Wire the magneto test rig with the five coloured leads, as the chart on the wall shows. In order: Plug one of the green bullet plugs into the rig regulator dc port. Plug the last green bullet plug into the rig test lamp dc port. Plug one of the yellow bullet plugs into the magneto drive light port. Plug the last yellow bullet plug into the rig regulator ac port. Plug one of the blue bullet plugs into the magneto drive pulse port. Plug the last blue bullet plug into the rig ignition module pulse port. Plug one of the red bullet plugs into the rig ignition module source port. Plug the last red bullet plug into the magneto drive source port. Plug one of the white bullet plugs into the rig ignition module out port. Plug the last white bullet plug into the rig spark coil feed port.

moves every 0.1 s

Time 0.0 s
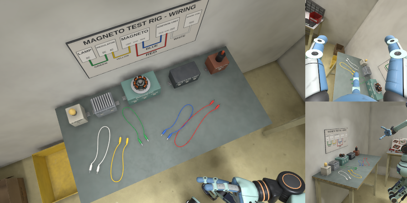C571 R540678232401507488488490599142t500418647i571541647m429541647e607636161

hold
B502502498
B509506492
B518512484
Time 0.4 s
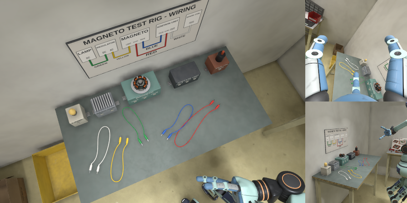C571 R538678234401507490489490599142t500418647i571541647m429541647e605636161

B526518477
B534523470
B540527464
B545530460
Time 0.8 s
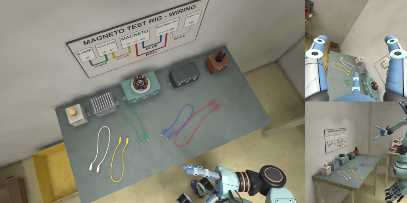C571 R524678245400507500499490599142t500418647i571541647m429541647e586636165

B549532457
B550532456
B550532456
B549532456
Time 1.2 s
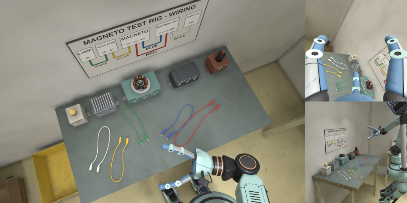C571 R506678262401507513512490599142t500418647i571541647m429541647e558636175

B546530459
B541527464
B534523469
B527518475
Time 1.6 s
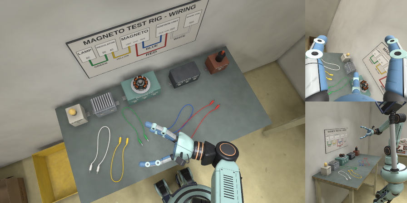C571 R494678278403508523523490597142t500418647i571541647m429541647e535636186

B519513483
B510507491
hold
hold
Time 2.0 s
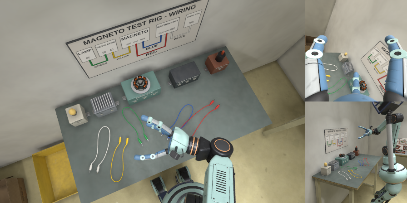C571 R491678281404507526525490596142t500418647i571541647m429541647e528636190

hold
hold
hold
hold
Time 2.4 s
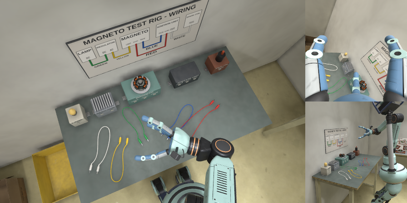C571 R492678281404507526525490596142t500418647i571541647m429541647e528636190

hold
R496500510t500511500i491495500m509495500
R491503522t500512500i490494500m510494500
R488515532t500511500i491495500m509495500
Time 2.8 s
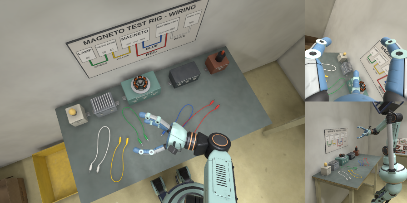C571 R489679287404507526525490596127t500429647i562536647m438536647e531635194

R487528536t500507499i491495499m509495499
R487539533t500506500i491495500m509495500
R489546528t500505500i491495500m509495500
R491548523500498499500t500506500i490494500m510494500
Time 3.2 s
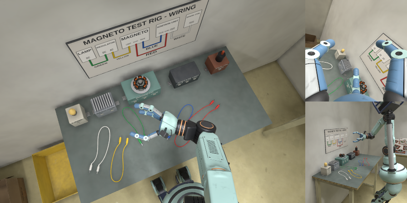C571 R484697301403507525524490597106t500436647i552530647m448530647e537632219

R493547519500494498500t500507500i490494500m510494500
R495539514501489496500t500508500i490494500m510494500
R497529510502484495500t500508500i490494500m510494500
R498521507502482495500t500508500i490494500m510494500
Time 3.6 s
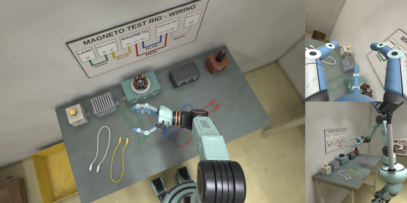C571 R482713306401512506504487599081t500446647i540523647m460523647e538638244

R499518506502482495500t500508500i489494500m510494500
R498516505502482495500t500508500i489494500m511494500
R498516505503482495500t500511500i489494500m511494500
R499515505503482496500t500512500i489494500m511494500
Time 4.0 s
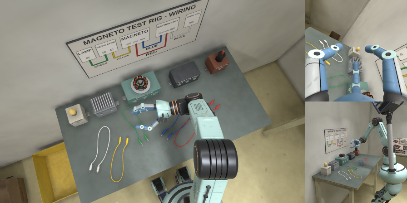C571 R481719308403519483480484597058t500455647i529517647m471517647e538644258

R499515505503481496500t500512500i489494500m511494500
R498515504504481496500t500513500i495497500m505497500
R498516504504482497500t500513500i495497500m505497500
R498515504504482497500t500513500m504498500
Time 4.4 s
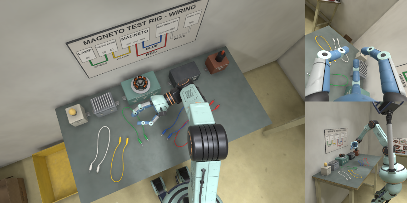C571 R481727309415526455450481584031t500474647i519511647m481511647e536652270

R498515503504482497500t500502499i495497498m505497498
R498515503505482498500t500505498i490494496m510494496
R498516503505482498500t500503499i497498499m503498499
R498515502505482498500t500509498i493496497m507496497
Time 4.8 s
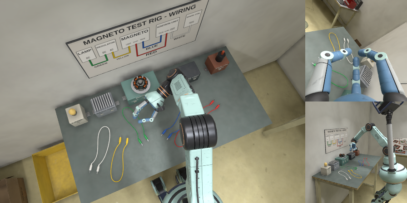C571 R480734310431533436428478565017t500480646i512507645m488507645e532661279

R498515502505482499500t500511496i490494494m510494494
R498515502505482499500t500500501i505503502m495503502
R498516501505482499500
R498516501505482499500t500494503
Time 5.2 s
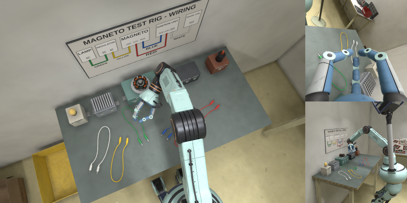C571 R480740310449539423414475545015t500483645i513507645m487507645e526669285

R498515501505482499500
R499515501505482500500
R499516500505481501500
R499516499505481501500
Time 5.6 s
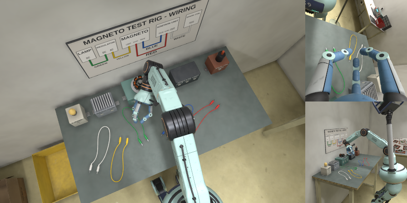C571 R481748310475546415405472513023t500481646i517510647m483510647e519677289

R498515499505482501500
R499515499505482501500
R499515499505482501500
R499515498505482501500
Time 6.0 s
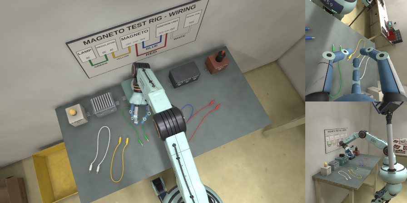C571 R481755310498552415406471485023t500481646i517510647m483510647e512684291

R499515498504482502500
R499515498504481503500
R500515498505481503500
R500515497505482502500
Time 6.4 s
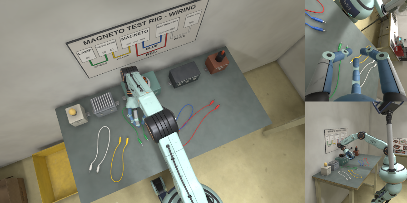C571 R481762309519558421415469457023t500481646i517510647m483510647e506687289

R500515496504482502500
R500515496503482503500
R500515497504482504500
R500516496504481504500
